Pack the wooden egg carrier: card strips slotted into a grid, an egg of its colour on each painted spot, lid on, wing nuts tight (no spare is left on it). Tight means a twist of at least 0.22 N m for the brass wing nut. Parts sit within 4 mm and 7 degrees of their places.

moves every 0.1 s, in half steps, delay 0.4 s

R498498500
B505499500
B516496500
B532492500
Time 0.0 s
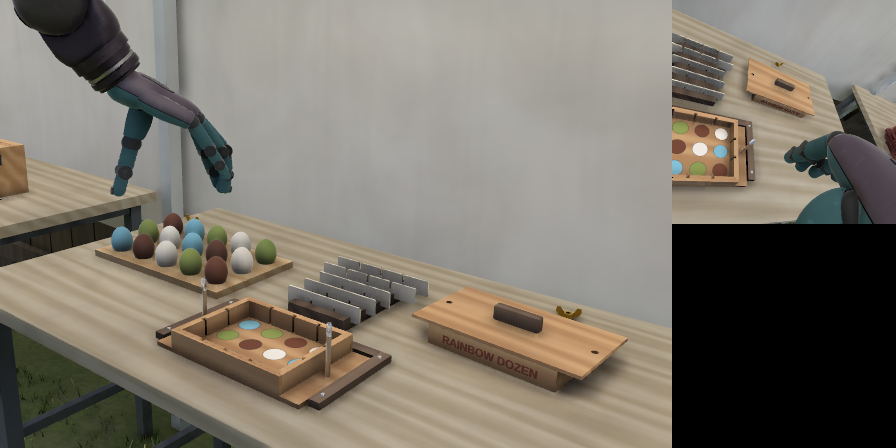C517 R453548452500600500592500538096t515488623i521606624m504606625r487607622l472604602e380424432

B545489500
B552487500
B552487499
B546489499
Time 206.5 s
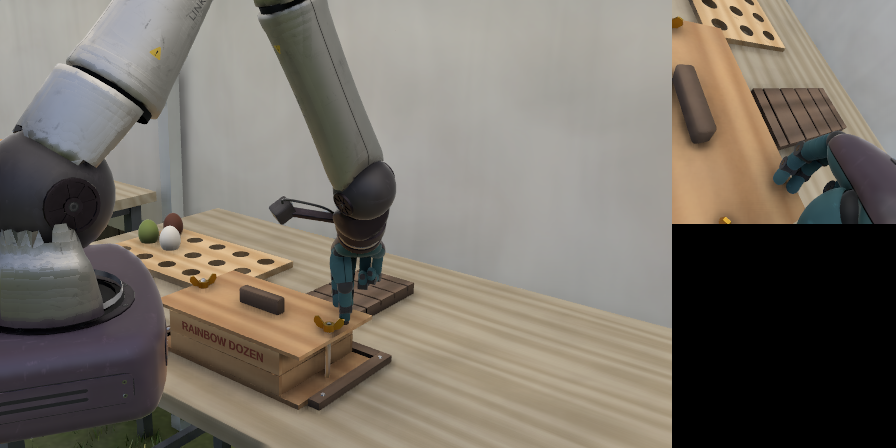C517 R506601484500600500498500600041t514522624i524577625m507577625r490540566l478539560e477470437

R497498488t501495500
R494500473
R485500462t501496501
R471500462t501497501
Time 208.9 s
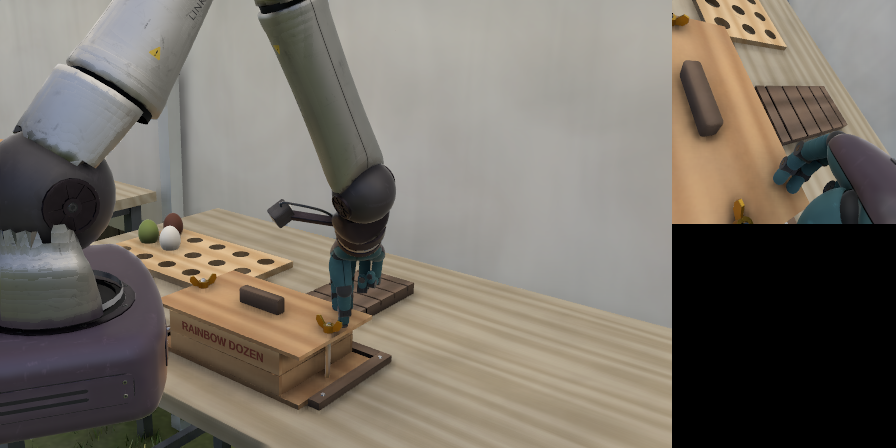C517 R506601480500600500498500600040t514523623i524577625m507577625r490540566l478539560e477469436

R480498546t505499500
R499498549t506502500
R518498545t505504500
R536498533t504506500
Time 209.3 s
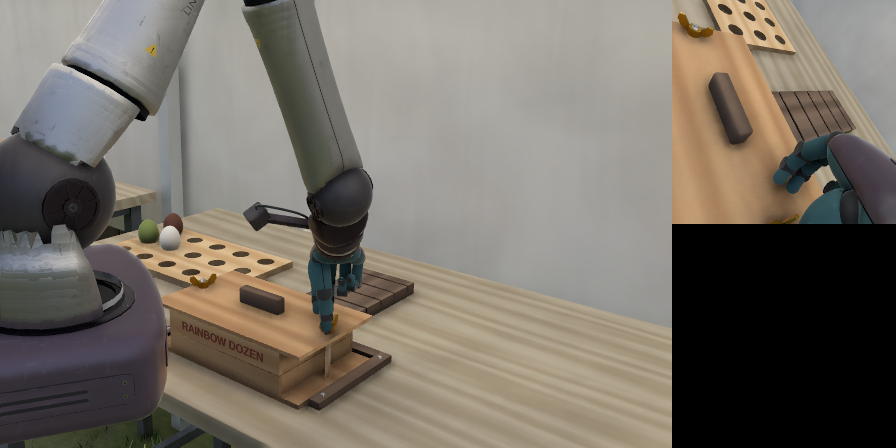C517 R498601479500600500498500600048t510514624i524577625m507577625r490540566l478539560e475468435

R547500516t501508500
R552498494t499508500
R546498475t497507500
R535498457t495504500e511502493
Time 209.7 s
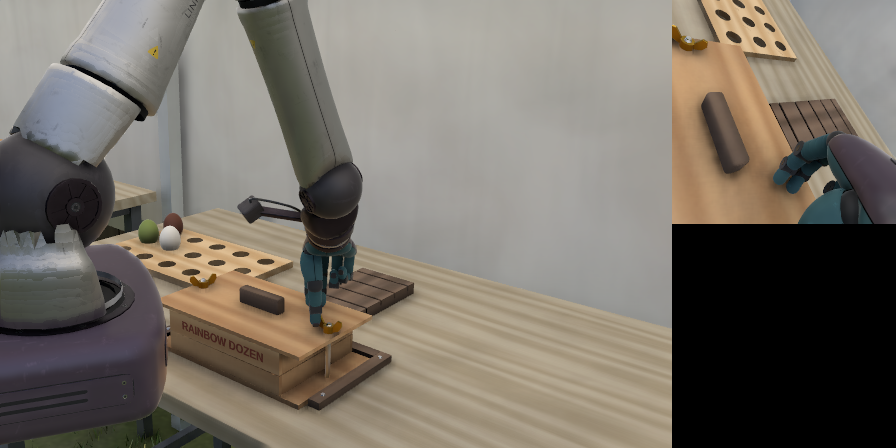C517 R497601487500600500498500600052t516510624i524577625m507577625r490540566l478539560e474469438

R517500449t494501500
R496500446t495498500
R477500452t496496500
R459500464t497494500
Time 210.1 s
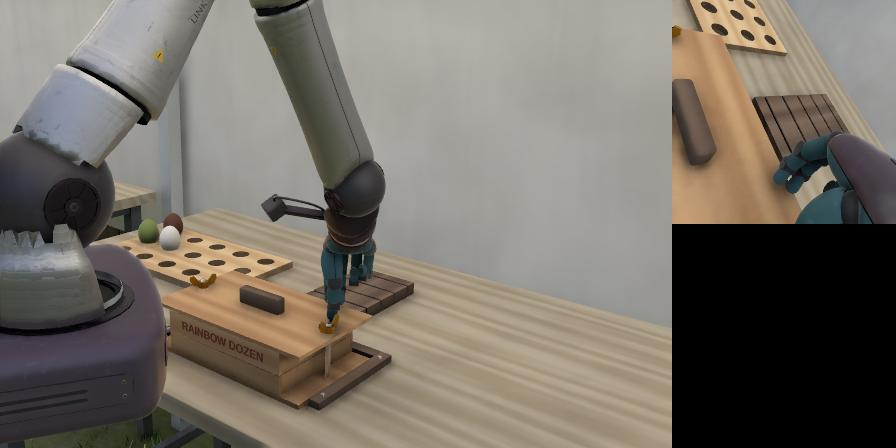C517 R504601488500600500498500600044t520519624i524577625m507577625r490540566l478539560e477470438

R451500484t499493501
R450500505t501493501
R460500515t503494501
R474500514t505496500
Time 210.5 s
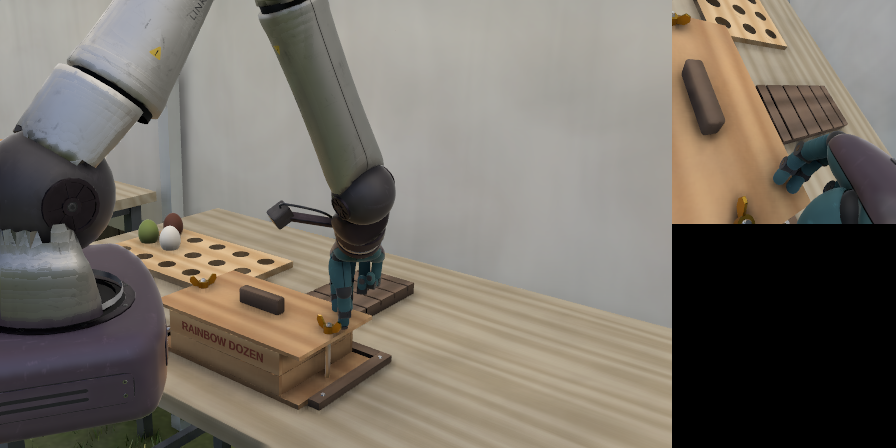C517 R505601480500600500498500600040t514522624i524577625m507577625r490540566l478539560e478469436

Rt506499500
Rt506502500
Rt505504500
Rt504505500
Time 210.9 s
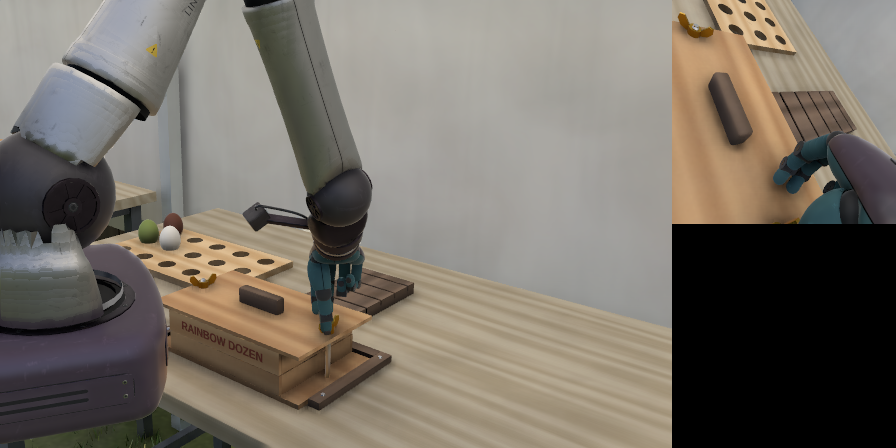C517 R498601479500600500498500600048t510514625i524577625m507577625r490540566l478539560e475468435

Rt504505500
Rt503505500
Rt503505500
Rt502505499
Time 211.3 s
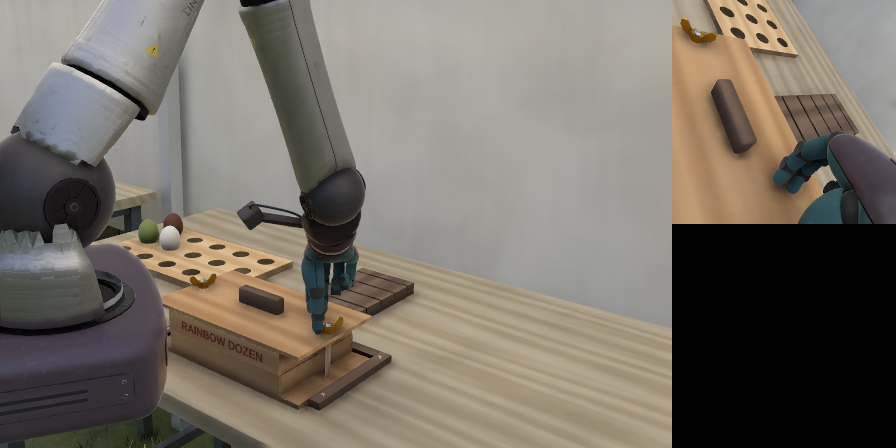C517 R497602480500600500498500600051t514512625i524577625m507577625r490540566l478539560e475468436

Rt502505499
hold
Rt501504500
hold
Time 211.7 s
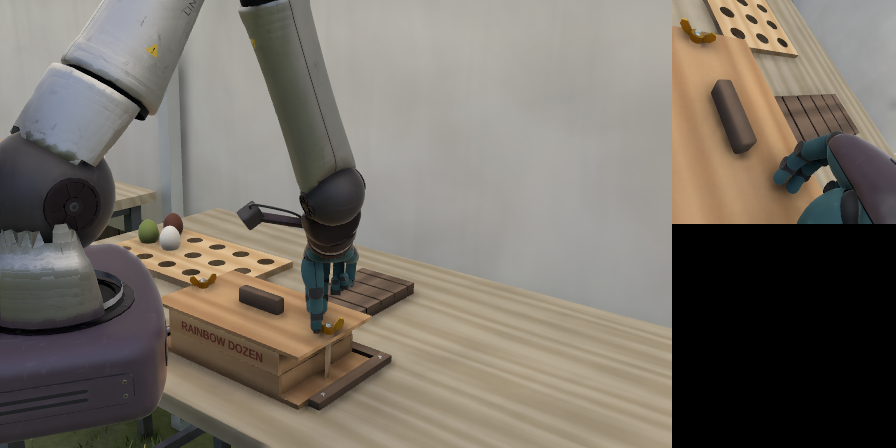C517 R497602480500600500498500600048t516514625i524577625m507577625r490540566l478539560e475468436

R500498498500502500500t499501500i500492500m500491500
R501498494500508500500t499500500i500488500m500488500
R504498491500514500500i500488500m500487500
R507498486500516500500t500508500i499500500m500500499
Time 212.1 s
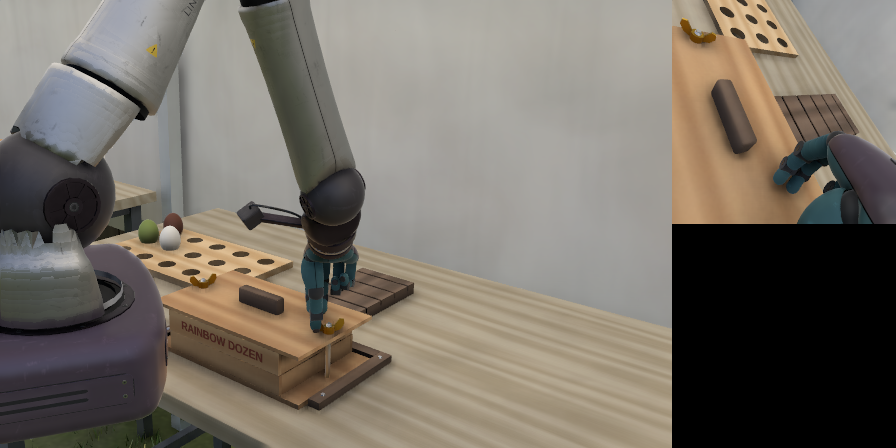C517 R497602480500600500498500600046t516516624i524577625m507577625r490540566l478539560e475468436

R507498486500518500500t501526495i499493498m499493496r500500498l501501498
R507498486500518500500t503541487i498485495m499486493r500500497l501500497
R508496488500520500500t504543480i498480492m499481491r500500497l501500497
R508496488500518500500t503532484i498487494m500488494r500500497l501500497
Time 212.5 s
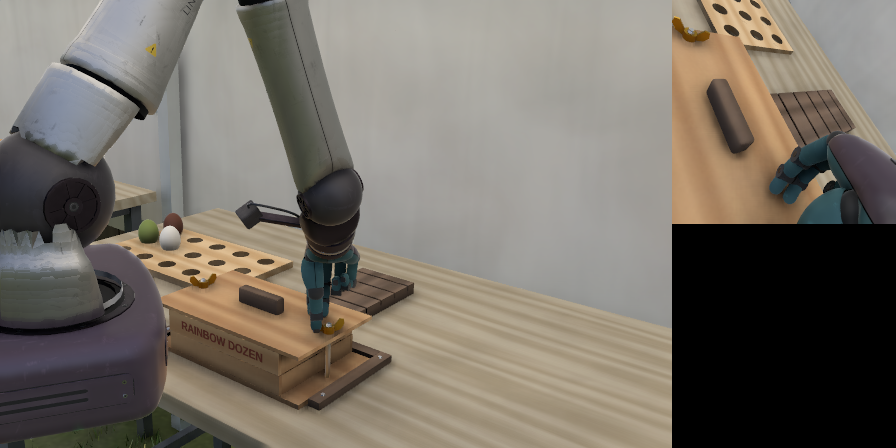C517 R497601480500600500501500600036t516516624i524566625m507566626r490540566l478539560e475468435

R508494490500516498500t502523489i498488496m500492498r500500497
R511494487500512498500t501516493i498490497m500494499r500500497l500500498
R511496487500512498500t500514494i499490497m499493499r500500497l500500498
R509498488500522500500t499509497i499493498m499496500l500500498
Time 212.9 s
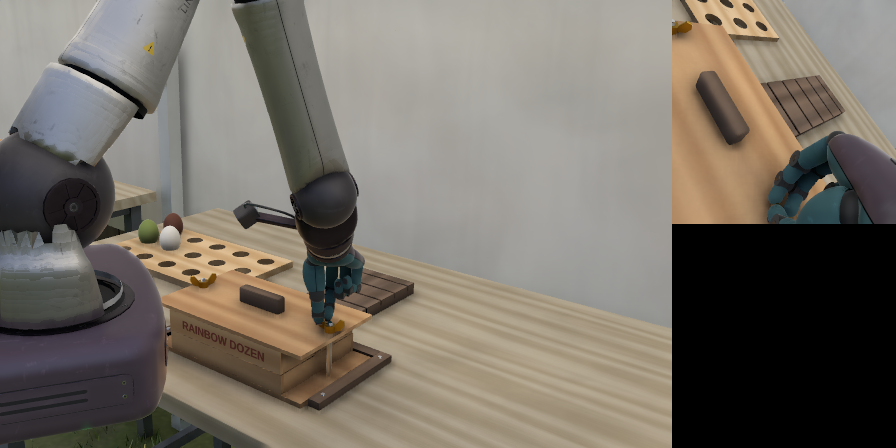C517 R498602477499600500513500599000t517542619i523556622m506553619r490540563l479539557e474467435

R508498492500536500500t498502499i500496499m499499500r500501497l500501498
R506498492500546500500t497498501i500498500m500500501l500501498
R507498494500550498500t496495501i500500501m500501500e442500544
R503500495498550500500t498493502i500502501m500502501r500501499l500501499e425504558
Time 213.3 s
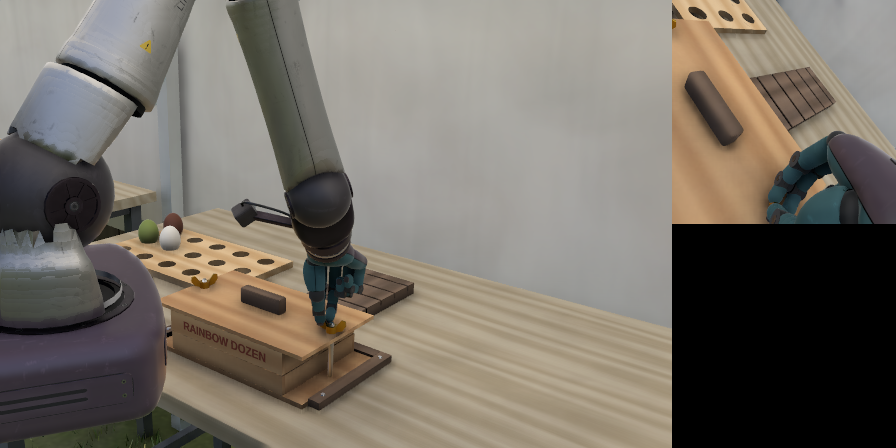C517 R499601477500600500521500598000t518542620i523557623m506553621r490540560l479539554e473466435

R499500496498550500500t499491503i501506501m500506502r500501502l500500502e413510567
R500500498500550500500m500508503r500499508l500499507e408514566
R500500498500550498500m501508503e406518563
R502500500500550498500m501507503e405524559
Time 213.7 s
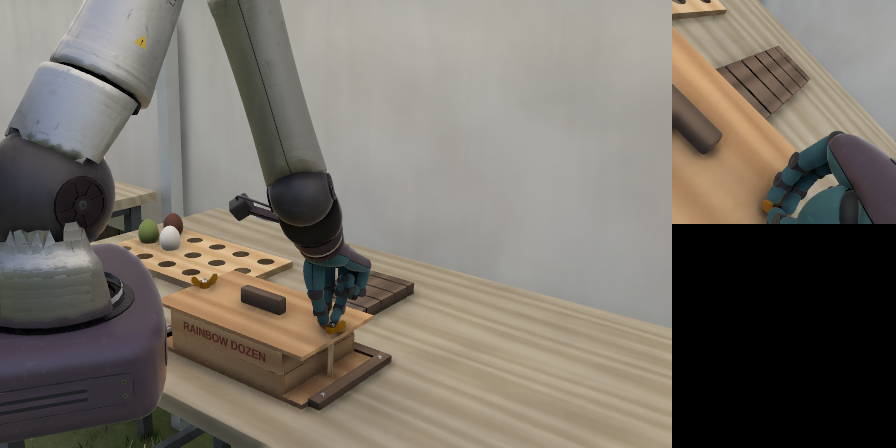C517 R500601476500600500541500591001t516540621i523556624m506556623r490541557l479540552e468466438

R502500500500550498500m501507503e402528555
R502500500500550498500m500507503r500500501l501500501
R504500499500550498500m500507503
R504502499500550500500
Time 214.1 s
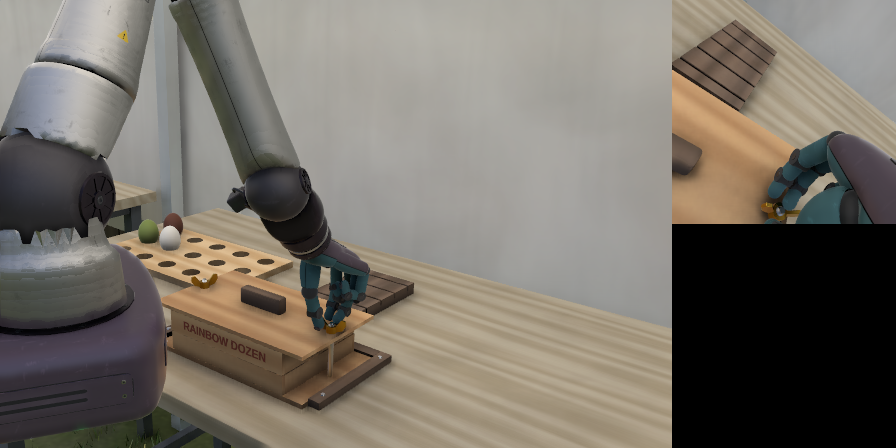C517 R500601476499600500569500573015t515531624i524562625m506560624r490540564l478539558e453468449

R502500500500550500500m500499500
R502498500500550500500m500496498
R502498500500550498500
R502498498500550498500m500496498
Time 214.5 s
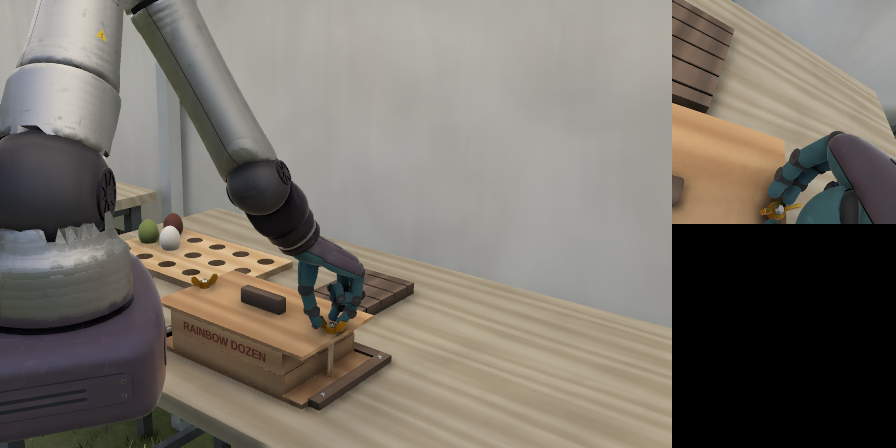C517 R500601476500600500585500553018t515531624i524562625m507566626r490540566l479539559e437472457

R501498496500550498500m499495498
R501498496500550500500m499494498
R501498496500550500500t502501500e502500502
R501498496500550500500m499493498e516494498
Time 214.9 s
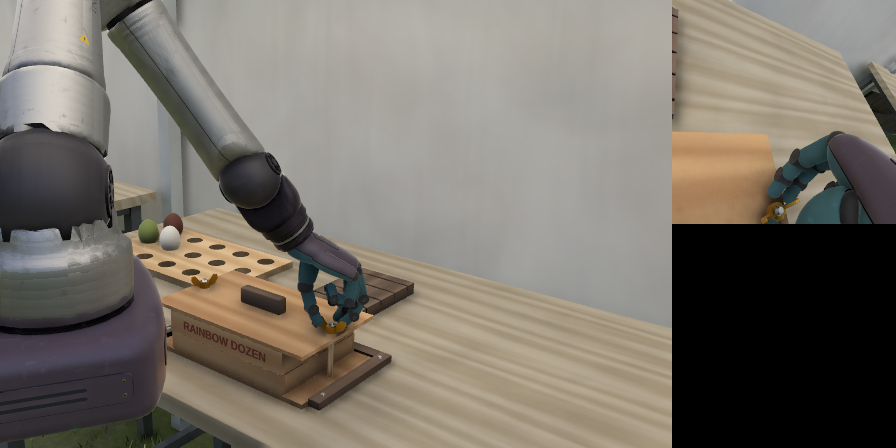C517 R501601477500600500597500523019t514530624i524562625m507567626r490540566l479539559e425478462

R501498496500550498500t503502500e528490498
R501498496500550498500t504503499m498492497
R501498496500550500500m498492497e545488498
R501498496500550500500t505504499m498491496e554488496
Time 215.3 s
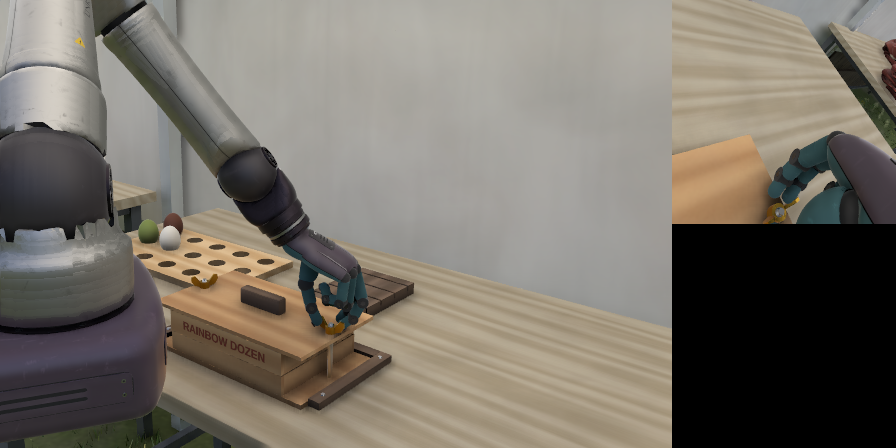C517 R501601477500600500600500494020t513529625i524562625m507566626r490540566l479539559e421480463

R502498498500550500500t506505499e563488496
R502498498500550500500t507506499m499491496e563492496
R500498498500552500500t508507499e565496497
R500498498500552500500t509508499m499490496e565498497
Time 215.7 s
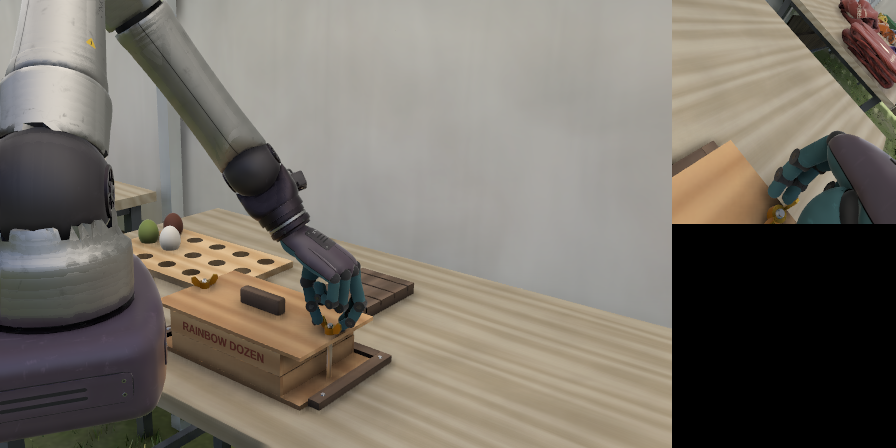C517 R502601476500600500594500466021t512528624i524562625m506565626r490540566l479539559e426478463

R500498498500546500500t511508500e561500496
R500498498500532500500t512509499m499489495
Rt513510499m499488495
Rt514510498m498488495
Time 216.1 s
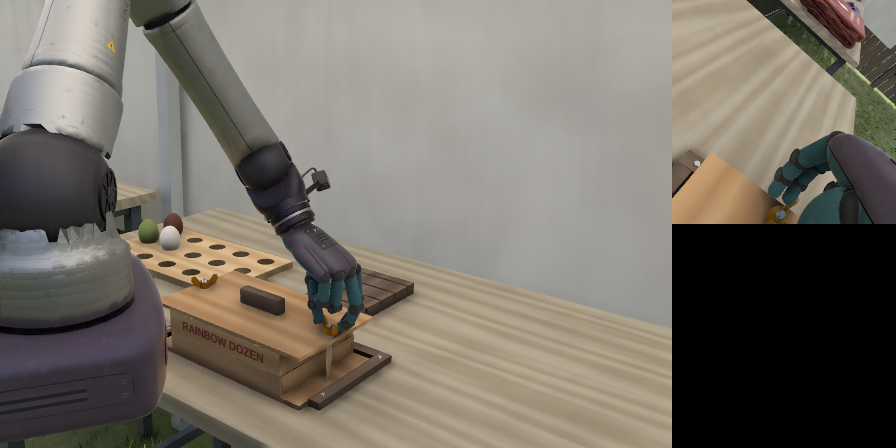C517 R502601476500600500580500440021t510528624i524562625m507565626r490540566l479539559e436476462

Rt515511498m498487495
Rt516511498
Rt517511497m498486494
R502498498500514502500t517512497
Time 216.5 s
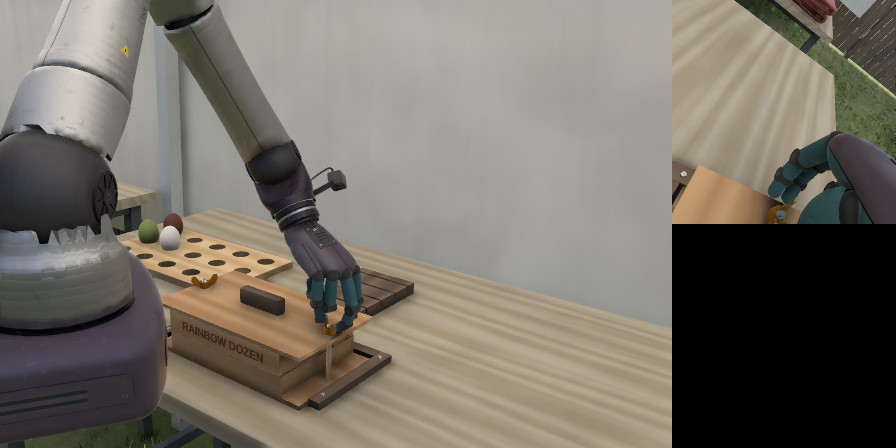C517 R502601476501600500570500428021t510528625i524562625m507566626r490540566l479539559e444476461

R503498495500528502500t518512497m498485494e533504501
R503498495500540500500t518513496m498485493e547506500
R503498495500546500500t519513497m498484493e555508498
R503498495500548500500t520514496e555510498
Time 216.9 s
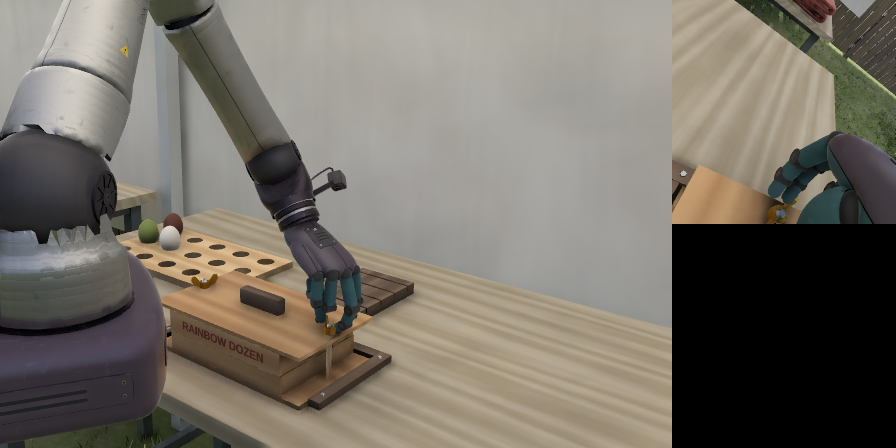C517 R502601476501600500570500428021t511528625i524562625m507566626r490540566l479539559e444476461

R503498495500550500500t520515496e557512497
R503498495500550500500t521516495m498484492e556512495
R503498495500550500500t522517495m498483492e558514493
R503498495500550500500t523517495e557514491
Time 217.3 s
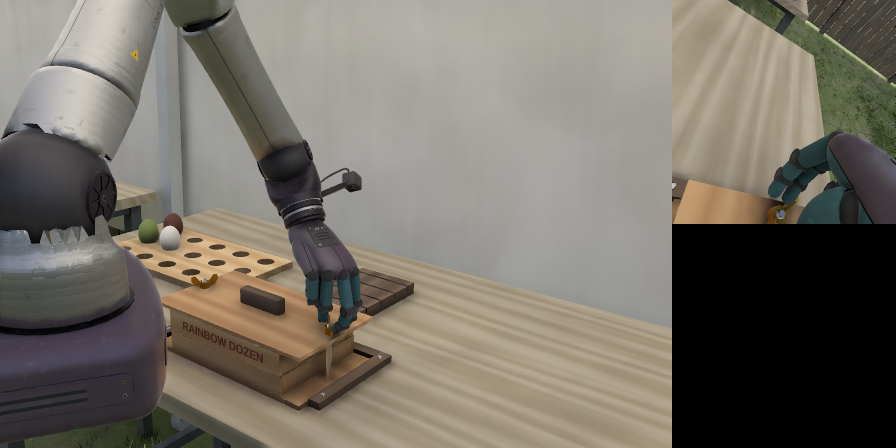C517 R503601476500600500556500417021t511528625i524562625m507565626r490540566l479539559e450477461

R505498495500550500500t524518494m498482491e557514491
R503498495500540500500t524519494
R503498495500528502500t526519494
Rt527520493m498481490
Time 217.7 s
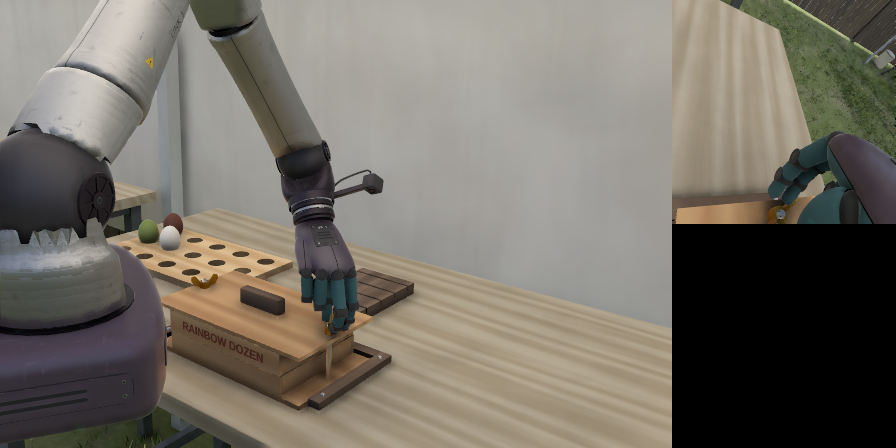C517 R503601476500600500530500405021t510528625i524562625m507565626r490540566l479539559e459478460

Rt528521492
Rt528522492m498480490
R503498497500506500500
R503498497t528523491m497479489
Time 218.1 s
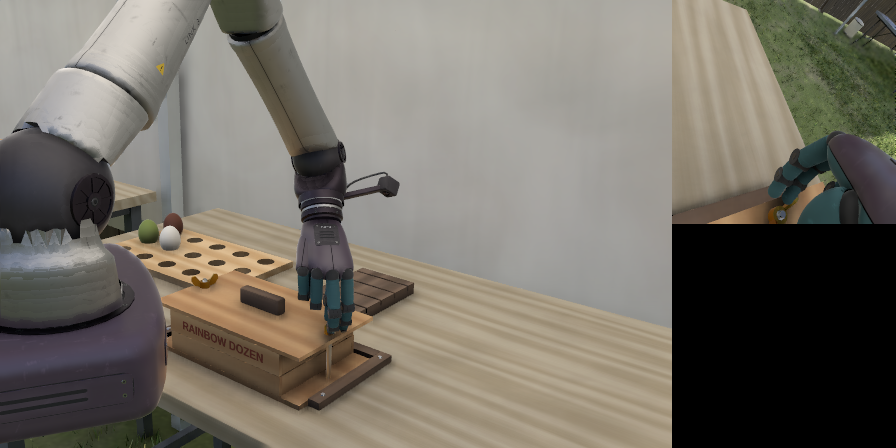C517 R503601475500600500513500401022t509527625i524562625m507565626r490540566l479539559e465480459

Rt527524491
R503498495500502500500t528516492i500509500m496487490e509500496
R499498494500488500500t527515492m498488490e517494486
R497498495500474500500t527514492m498490491e523488476
R499496494500462500500t526513493m498491492
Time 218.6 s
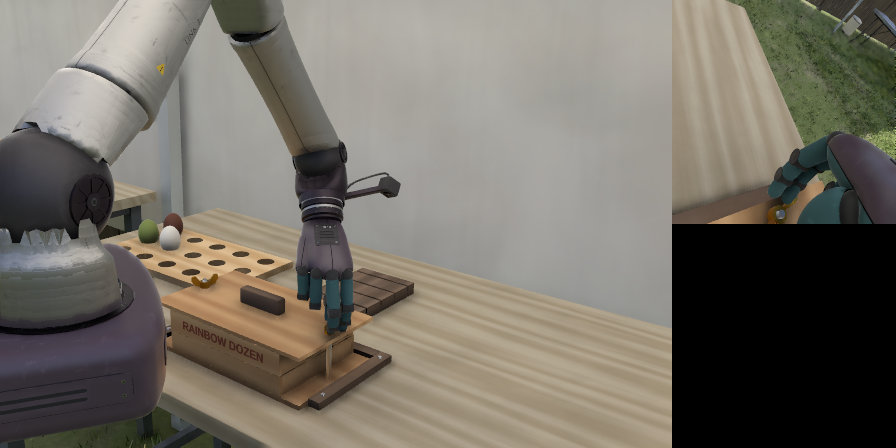C517 R503601475500600500512500401021t510528625i524562625m508565626r490540566l479539559e466480459

R499494494500458500500t524513494m498492494
R499494496500456500500t523512495m499493496
R502492498500456500500m500495497
R502492500500460500500t517511496m500496498
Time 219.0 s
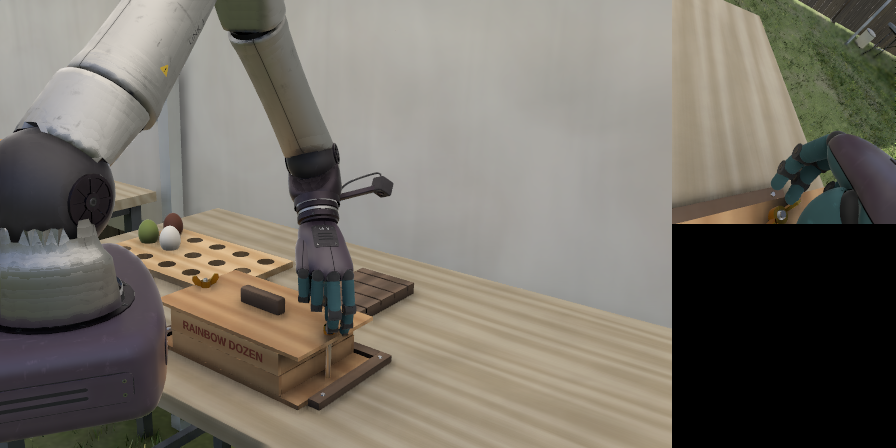C517 R503602475500600500521500402026t513527623i524571625m505565623r490540566l479539559e467479457

R504488499500466500500t514509497m500498500
R502482498500474500500t512508497m500499501
R503474497500484500500t509506498m500501502
R503462497500492500500t505505499m500502502
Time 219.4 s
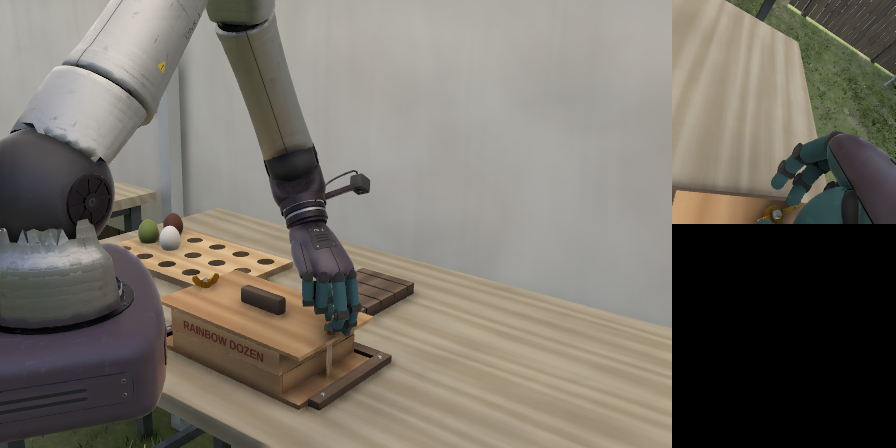C517 R502602475500600500549500413026t524527623i524571625m504564621r490540566l479539559e466476455

R501462496t497501500m501505502
R498472498t487492503m502506502
R498486498t485490503
Rt486492502m501503501
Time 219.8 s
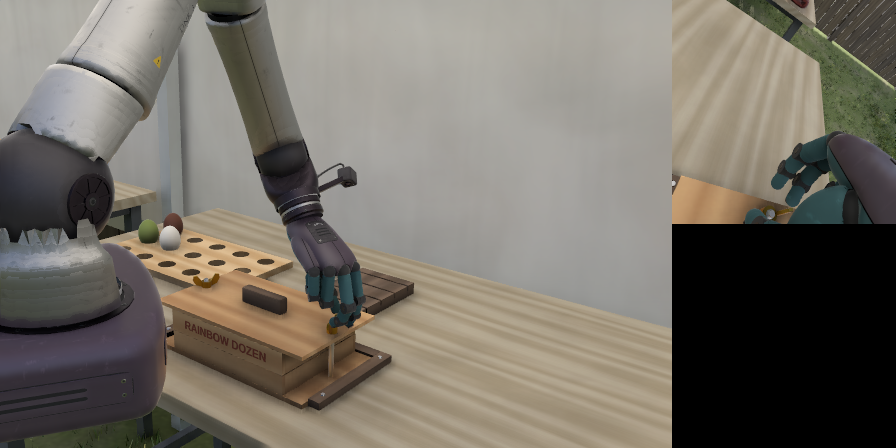C517 R503599475500600500561500421021t535531621i524571625m504564623r490540566l479539559e464473452

Rt491496500
Rt495499500
hold
R496496499500492500500
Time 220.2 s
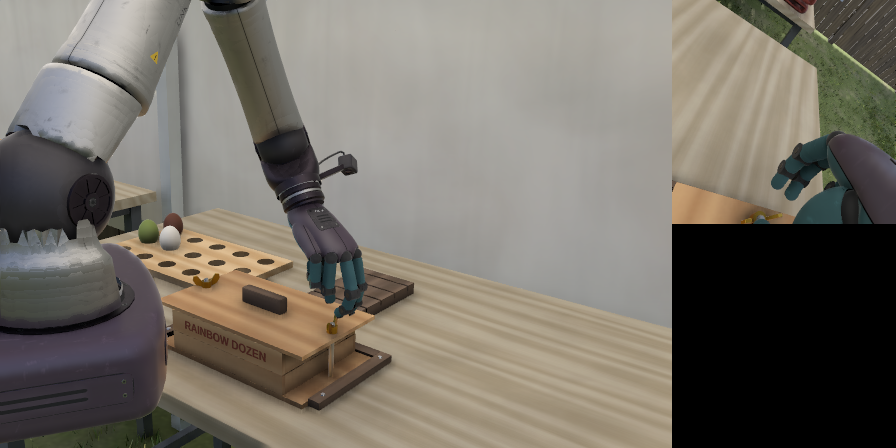C517 R503595475500600500562500421031t522525624i524571625m506570625r490540566l479539559e464471449

R492492502500482500500
R478488513500464500500
R464488523500446500500t500502500i500499500m500498500
R448492534500430500500t500505500i500496500m500495500
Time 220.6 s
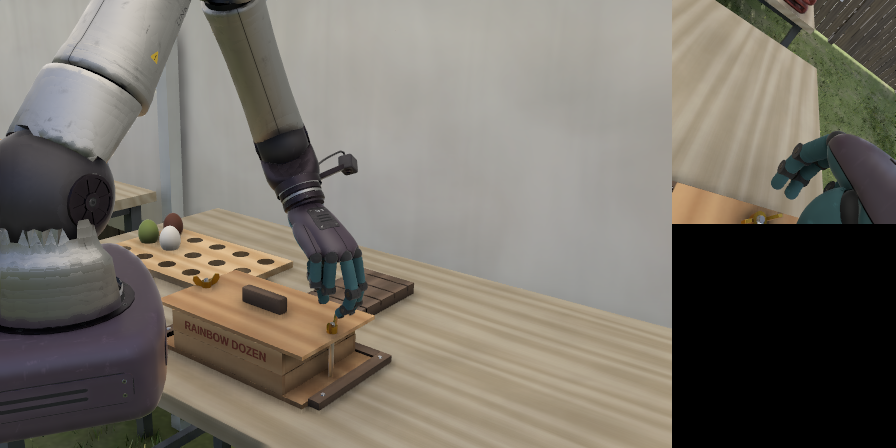C517 R503595475500600500562500422034t515522624i524571625m506571625r490540566l479539559e464471449

R440494540502420500500m500495500
R434496544502416500500t500504500i500496500m500495500
R431498547500414500500t500504500i500496500m500496500
R431498547500414500500i500496500m500497500
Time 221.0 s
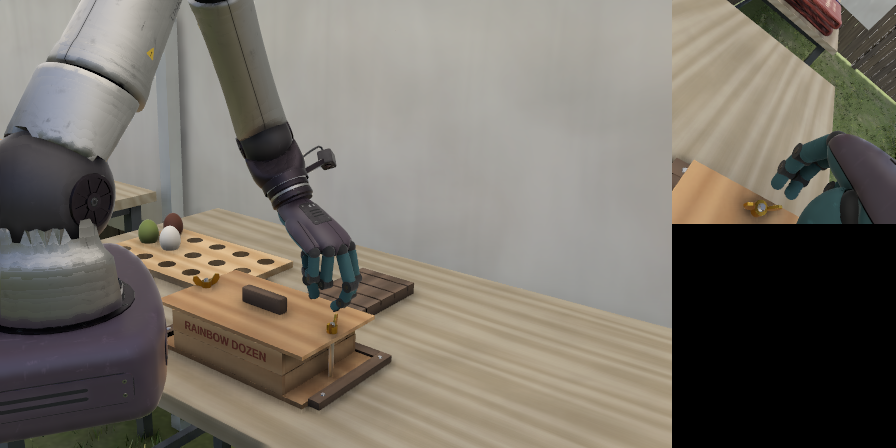C517 R500593477500600500575500433033t515523624i524571625m506571625r490540566l479539559e461468447

R433500546500414500500t500501500i499500500e466486487
R433498546502414500500t501512497i499495499m500494498r500501499l500500499
R432498544502416500500t500502499i500499500m500498499r499500500l500500501
R430498545500414500500t501511497i499494499m500494498r500500499l500500499
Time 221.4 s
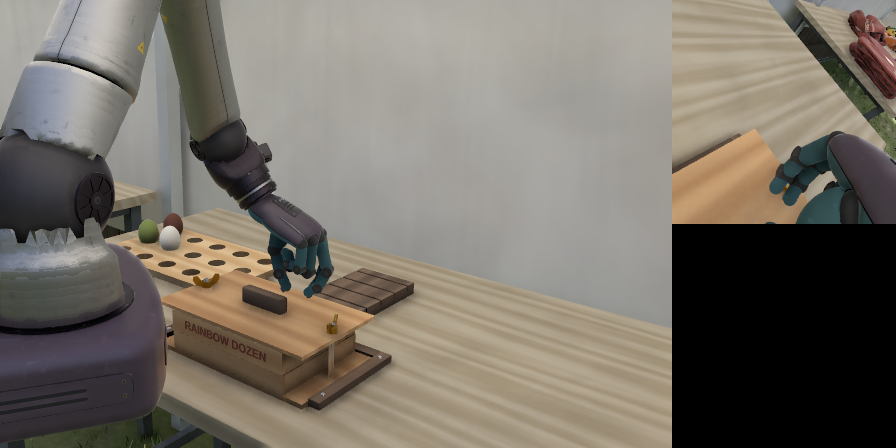C517 R488593486500600500598500482021t515529624i524565625m506564625r490540566l479539559e455465445

R432498544500414500500t499495502i500501501m500503501r500500501l500500501
R433498546500414502500
R433498546500416502500t499493502
R433498546500416502500
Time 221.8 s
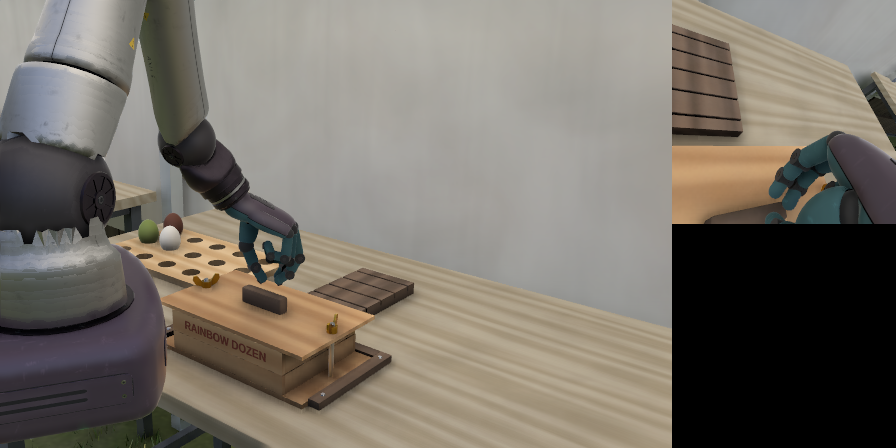C517 R477593494501600500595500532011t516535623i524562625m506560624r490540565l479539559e450463442

R434500544500414500500
R436502543502414500500
R440504542502414500500
R447508537502422502500
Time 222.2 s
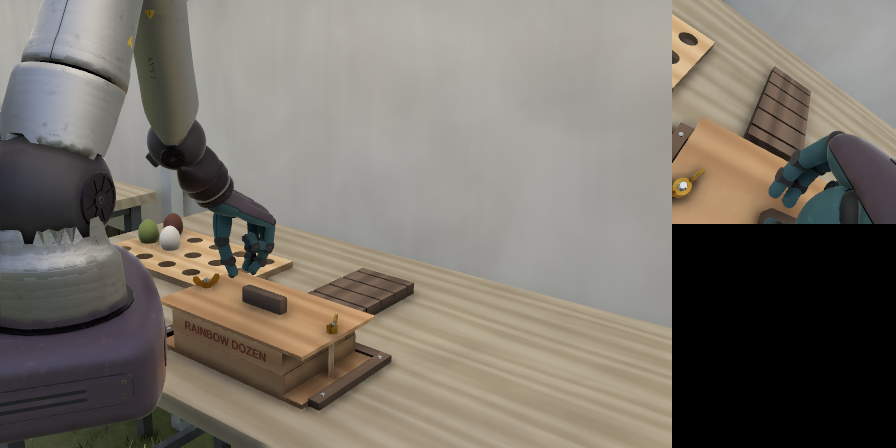C517 R467593502500600499572500569016t515532624i523563625m506562625r490540566l479539560e449462441

R458510530500430502500
R472514521500444502500
R485516514502456502500
R491512506502472502500
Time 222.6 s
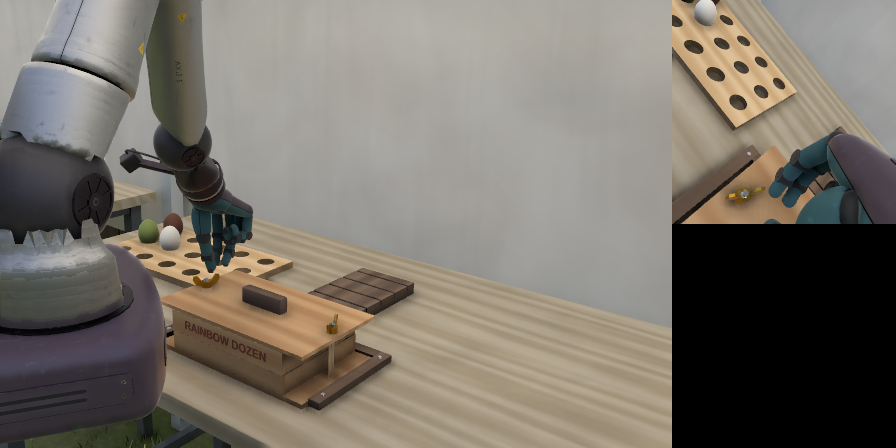C517 R455594510501600499523500597017t515531624i523563626m506563625r490540566l479539560e455463441

hold
hold
R500500498
hold
